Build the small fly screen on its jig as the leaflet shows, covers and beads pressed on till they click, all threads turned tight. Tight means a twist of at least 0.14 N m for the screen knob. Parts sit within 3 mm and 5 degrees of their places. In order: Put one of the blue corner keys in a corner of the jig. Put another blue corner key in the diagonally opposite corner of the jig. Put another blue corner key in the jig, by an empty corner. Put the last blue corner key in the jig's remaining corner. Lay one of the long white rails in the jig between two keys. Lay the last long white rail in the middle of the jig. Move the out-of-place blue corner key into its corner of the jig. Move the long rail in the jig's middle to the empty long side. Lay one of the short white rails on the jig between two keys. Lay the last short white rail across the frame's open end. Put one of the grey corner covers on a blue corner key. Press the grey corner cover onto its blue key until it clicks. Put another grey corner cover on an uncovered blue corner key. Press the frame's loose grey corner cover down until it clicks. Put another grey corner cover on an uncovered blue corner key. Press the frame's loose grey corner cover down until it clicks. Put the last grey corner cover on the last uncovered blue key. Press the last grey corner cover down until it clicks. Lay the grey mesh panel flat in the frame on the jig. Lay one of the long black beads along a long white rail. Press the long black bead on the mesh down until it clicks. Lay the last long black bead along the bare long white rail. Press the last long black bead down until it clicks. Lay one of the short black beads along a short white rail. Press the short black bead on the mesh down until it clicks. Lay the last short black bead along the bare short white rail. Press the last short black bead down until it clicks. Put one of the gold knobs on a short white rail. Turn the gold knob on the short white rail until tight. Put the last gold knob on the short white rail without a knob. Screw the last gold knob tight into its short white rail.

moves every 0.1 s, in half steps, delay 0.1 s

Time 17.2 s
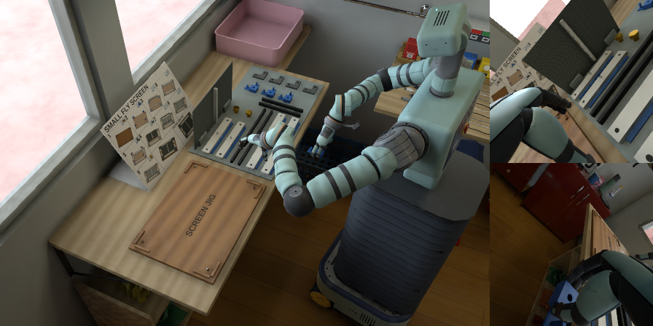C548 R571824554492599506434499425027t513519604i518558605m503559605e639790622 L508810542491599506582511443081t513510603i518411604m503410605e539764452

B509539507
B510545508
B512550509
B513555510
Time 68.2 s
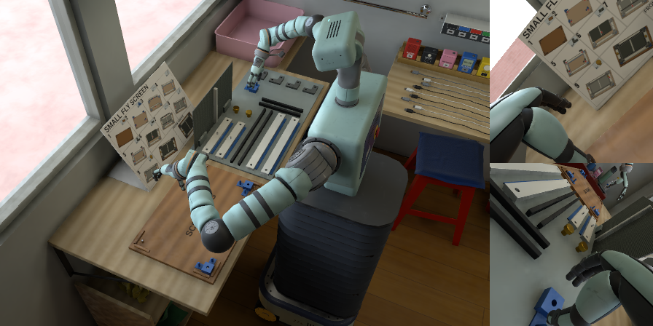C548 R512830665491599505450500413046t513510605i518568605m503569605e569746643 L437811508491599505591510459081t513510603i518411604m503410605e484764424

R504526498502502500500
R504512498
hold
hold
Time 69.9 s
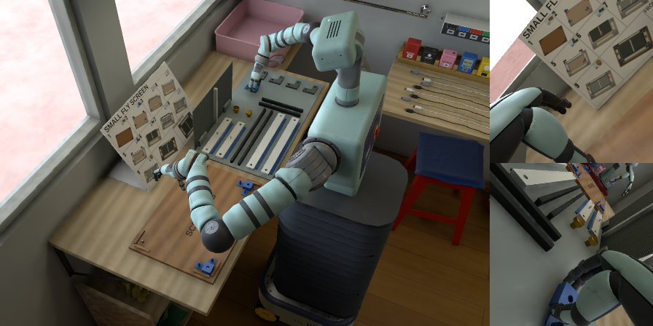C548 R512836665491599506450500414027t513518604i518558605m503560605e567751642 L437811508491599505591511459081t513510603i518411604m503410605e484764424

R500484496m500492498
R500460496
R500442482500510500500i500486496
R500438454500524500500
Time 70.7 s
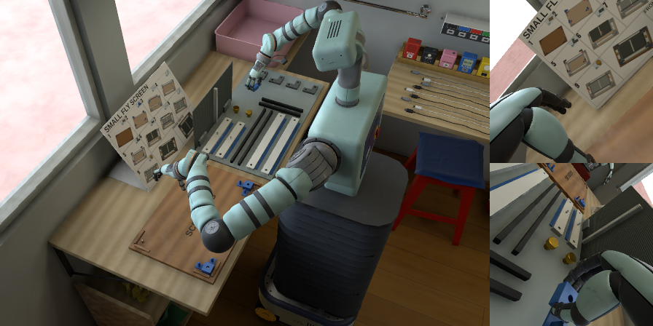C548 R511822649493599508430501429026t513519604i518558605m503559605e580732646 L437810507491599505591511459081t513510603i518411604m503410605e484764424

R492492402498534500500
R492492400500534500500
R492492400500536502500
R490490402498534502500
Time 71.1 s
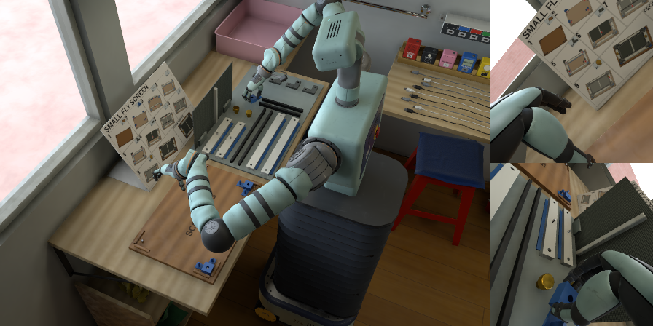C548 R509821627495599509413500451026t513519604i518558605m503559605e578722644 L437811508491599505591510459081t513510603i518411604m503410605e484764424

R484490406498534500500e428478470
R476492410500534500500e436498476
R470494414502534500500e438516478
R460492416500536500500e436532478
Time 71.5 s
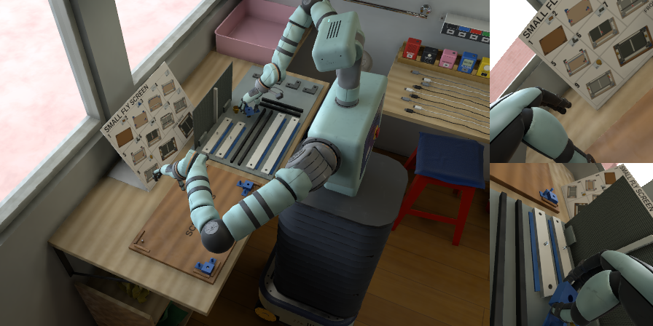C548 R504820607497599510403500475026t513519604i518558605m503559605e563717638 L437811507491599505591511459081t513510603i518411604m503410605e484764424

R450492420500536500500e428532468
R444492424500536500500
R438494428500534500500
R434490430500534502500t500520494
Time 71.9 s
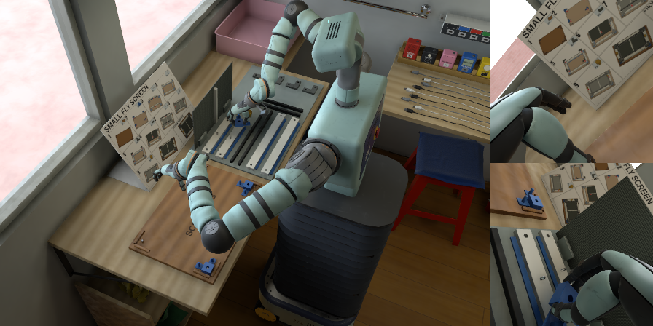C548 R493819589501599510400501502026t513519604i518558605m503559605e547722631 L437811507491599505591510459081t513510603i518411604m503410605e484765424

R436492430500536502500e422508418
R438492430500536502500e428506410
R438492432500534500500e438508408
R440492434500532500500
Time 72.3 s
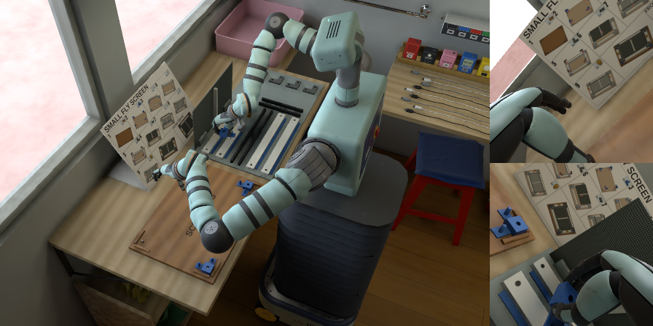C548 R478818574504599510404501529027t512519604i518558605m503559605e530724613 L437811507491599505591511459081t513510603i518411604m503410605e484764424

R446492442500530502500
R456494452500526502500
R472494468500516502500
R490494486500506502500
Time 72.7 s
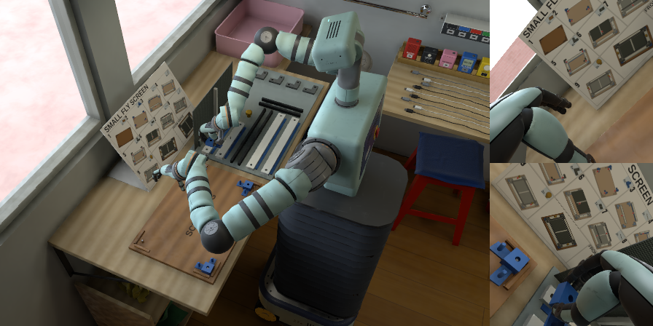C548 R466817562506599509413501549027t512519604i518558605m503559605e521727595 L437811507491599505591510459081t513510603i518411604m503410605e484764424

R500496498
hold
hold
hold
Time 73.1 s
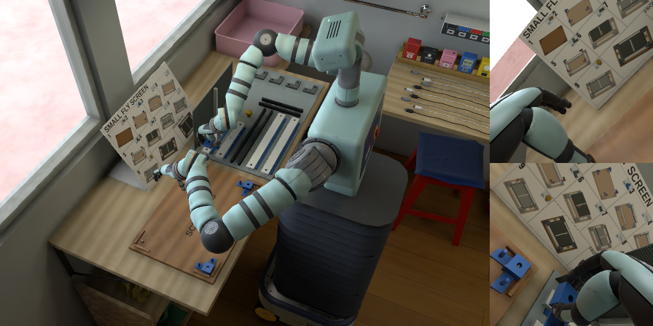C548 R465817561505599509413500550027t512519604i518558605m503559605e520728593 L437811507491599505591511459081t513510603i518411604m503410605e484764424

hold
R502498504
R502498506
R504496504
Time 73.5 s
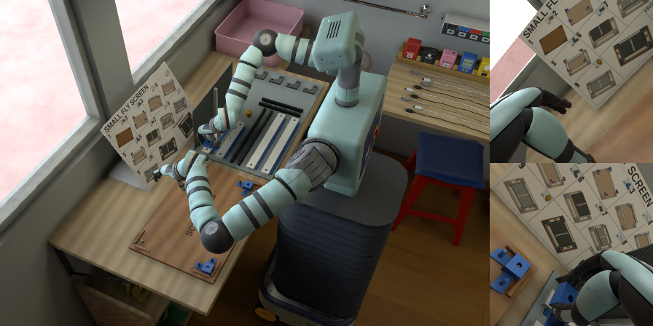C548 R465817561505599509413500550027t512519604i518558605m503559605e520728593 L437811507491599505591511459081t513510603i518411604m503410605e484764424

R504496502
hold
hold
Rt502520495m501492497 B500505500
B500513500
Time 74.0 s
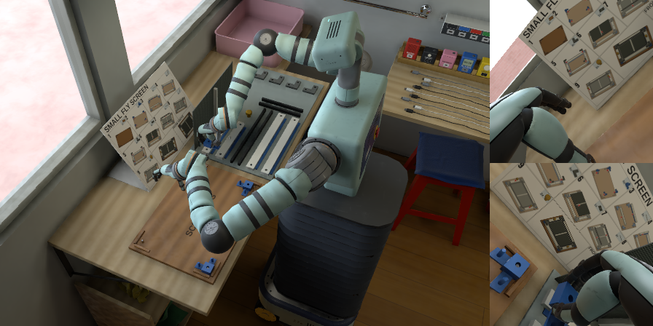C548 R465817561505599509413500550027t512519604i518558605m503559605e520728593 L437811507491599505591511459081t513510603i518411604m503410605e484764424

B500522500
B500531500
B500539500
B500546499
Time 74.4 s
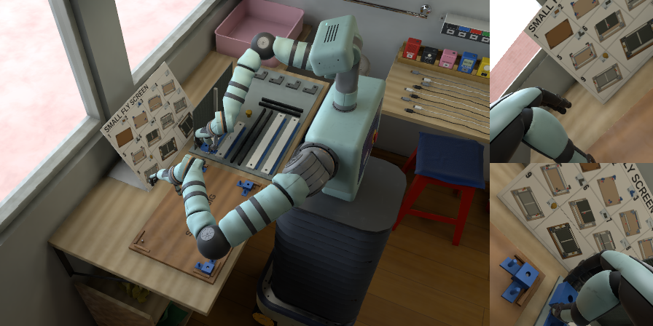C548 R463817556505600508413500550027t513519605i518557605m504559605e516728585 L434810502490599504591511459081t513510603i518411604m503410605e480764416

B501553499
B501558500
B500563500
B500566500
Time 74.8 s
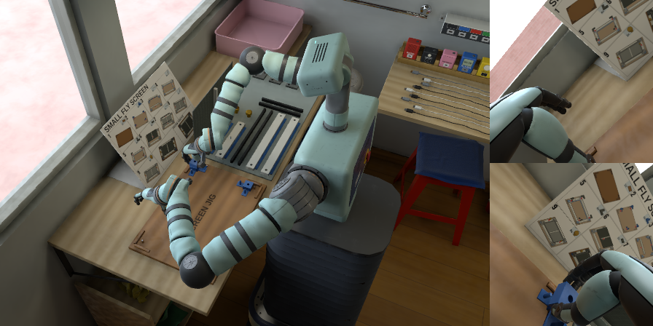C548 R452817533505600509413500550027t513518605i518557605m504559605e507728564 L424810479491599505591511459081t513510603i518411604m503410605e471764395

B500568500
B500568500
B500567499
B501565499
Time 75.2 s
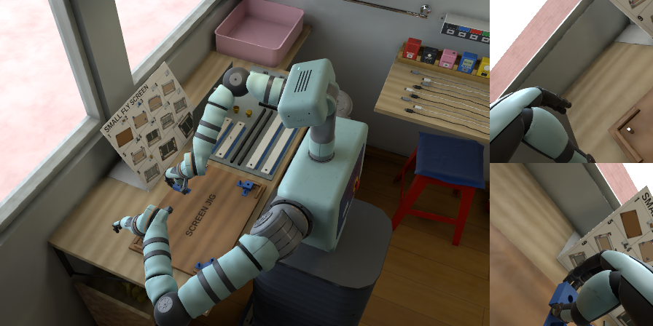C548 R440817505505599509413500550027t513518605i518557605m504559605e495728537 L411811451491599505591511459081t513510603i518411604m503410605e458764368

B501562500
B500558500
B500552500
B500546500
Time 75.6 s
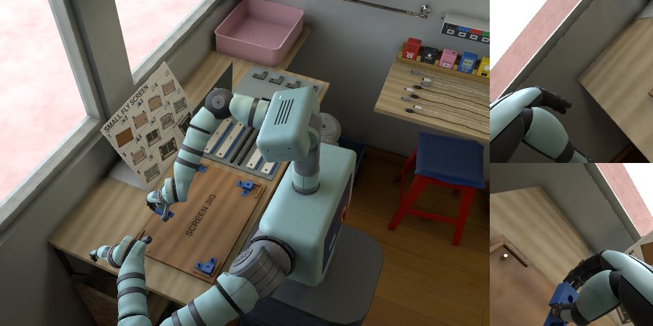C548 R428817481505599509413500550027t513518605i518557605m504559605e483728513 L399811427491599505591510459081t513510603i518411604m503410605e447764344

B500539500
Rt503521494i499487496m500493498 B500531499
B500522499
B500513500
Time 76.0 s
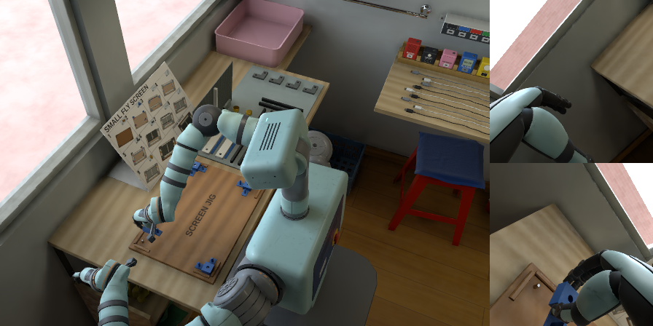C548 R421817464505599509413500550027t513519605i518557605m504559605e476727497 L392811410491599505591511459081t513510603i518411604m503410605e439764328

hold
hold
R496514506502500500500 B500500500
R486532506504498500500
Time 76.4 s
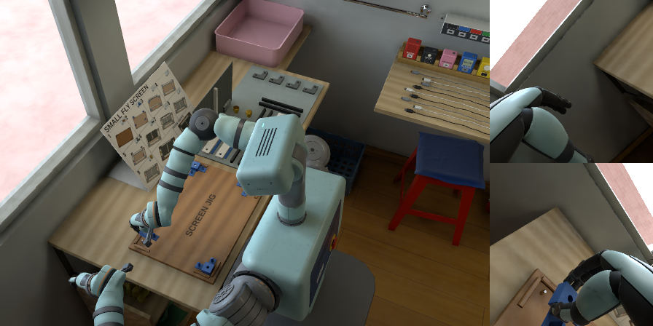C548 R420817462505599509413500550026t514519605i517557605m503558605e475727494 L391811408491599505591510459081t513510603i518411604m503410605e438764325

R480542502506498500500
R478542504506498500500
R484534506
R490524508
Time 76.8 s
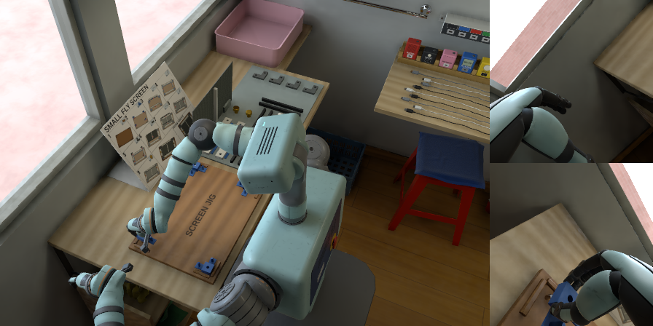C548 R415826463506599513413499549026t514519605i517557605m503558605e473736490 L391811407491599505591510459081t513510603i518411604m503410605e438764324

R498512506t500521494
hold
hold
R502496500
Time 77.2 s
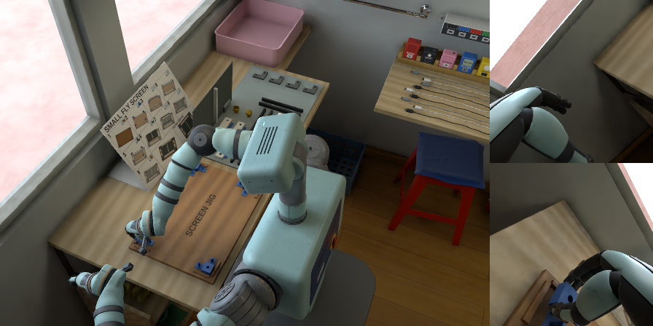C548 R414830464506599513413499549026t513519605i517557605m503559605e473740490 L391811408491599505591511459081t513510603i518411604m503410605e438764324

hold
R500500502498496500500
R500502502496494498500
R502504500
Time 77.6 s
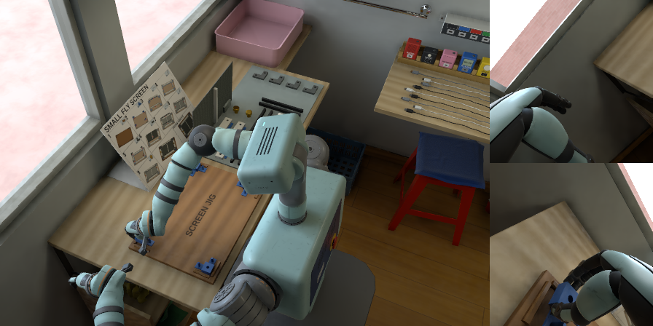C548 R414830464506599512412499548026t513519604i517557605m503559605e473740490 L391811408491599505591511459081t513510603i518411604m503410605e438764324

R502506500498498500500
R502508500
R502508500
R504508500
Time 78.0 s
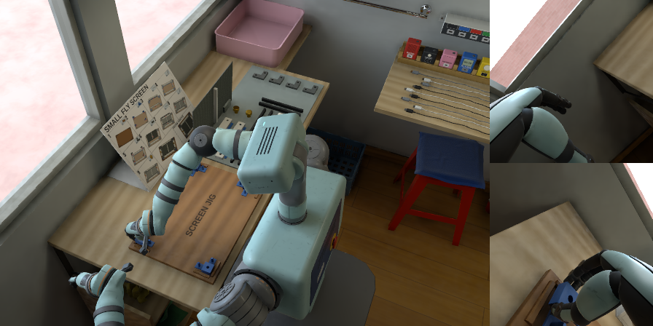C548 R413832464506599511411500546026t513519604i517557605m503559605e473742491 L391811408491599505591511459081t513510603i518411604m503410605e438764324

R504508502
R502508502
R502506500
hold
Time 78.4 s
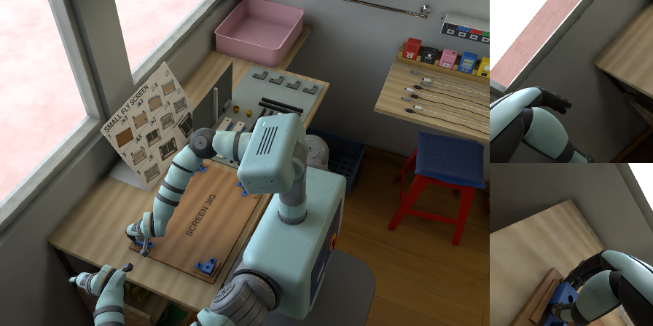C548 R413835464506599511411501546026t513519604i517557605m503559605e473744490 L391811408491599505591511459081t513510603i518411604m503410605e438764324

R504500500
hold
hold
R502498502
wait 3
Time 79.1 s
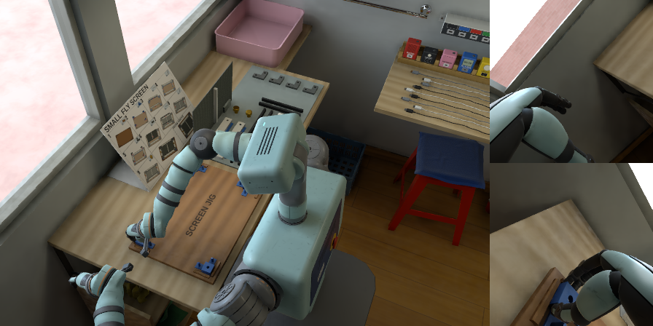C548 R413835464506599511411500546026t513519604i517557605m503559605e473744490 L391811408491599505591511459081t513510603i518411604m503410605e438764324

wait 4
Rt501515497i500491498m500495499
Rt500504499i500497499m500499499
R504500500t500499500i500501500m500501500
Rt500499500i500502500m500501500
Rt500499500i500502500m500502500
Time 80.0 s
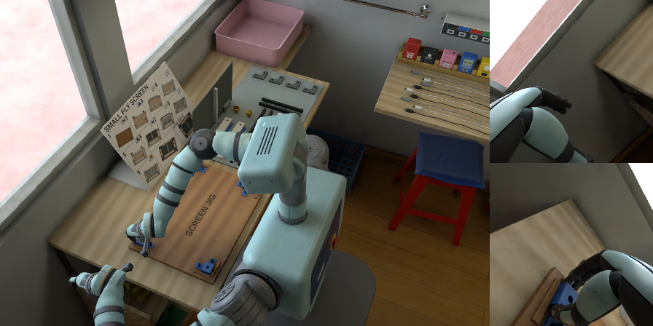C548 R414835464506599511411500546030t512516605i517558605m503560605e473744490 L391811408491599505591511459081t513510603i518411604m503410605e438764324

Rt500498500i500503500m500503500
Rt500495500i500508501m500506500
Ri501510501
Rt500497500i501511501
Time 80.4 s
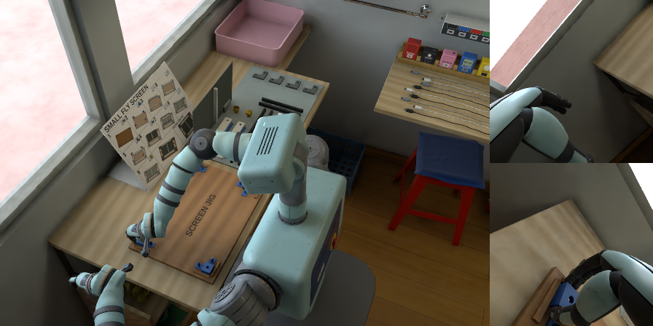C548 R414835464506599511411500546036t512513605i517560605m503564605e473744490 L391811408491599505591511459081t513510603i518411604m503410605e438764324

Ri501509500
Ri501504500
Rt501500500i500498500
hold
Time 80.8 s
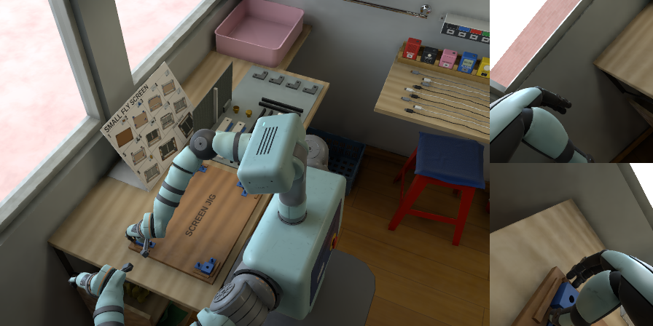C548 R414835464506599511411500546044t512511605i518570605m503566605e473744490 L391811408491599505591510459081t513510603i518411604m503410605e438764324

Ri500497500m501501500
hold
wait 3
R502496500
R502490500
